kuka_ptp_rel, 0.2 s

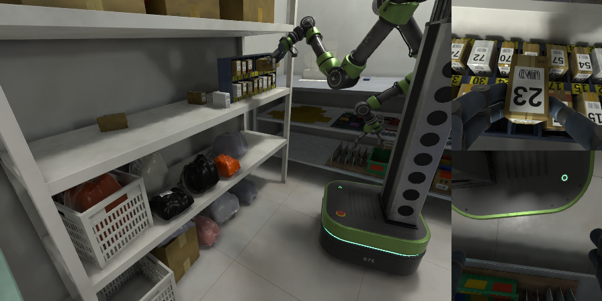R joints -5 -45 100 3 -95 4, 32 -220 524, 0 0 -100, 100 0 0, 126, tips 0 -75 146, 12 74 147, -12 74 147. L joints -43 29 108 -58 -104 -78, 603 -88 1027, 69 -21 -70, 29 96 0, 35, tips 0 26 145, 12 -26 146, -12 -26 147. Torso joints 527. Base. Camera 281 1259 1114, 39 -82 -41, -91 -41 -6

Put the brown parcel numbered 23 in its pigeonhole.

R: PTP_REL {A1 0.15, A2 0.00, A3 -0.01, A4 -0.09, A5 0.00, A6 -0.13}
L: PTP_REL {A1 -0.15, A2 0.60, A3 -0.89, A4 -0.51, A5 -0.47, A6 0.55}
L: GRIP(20.0)
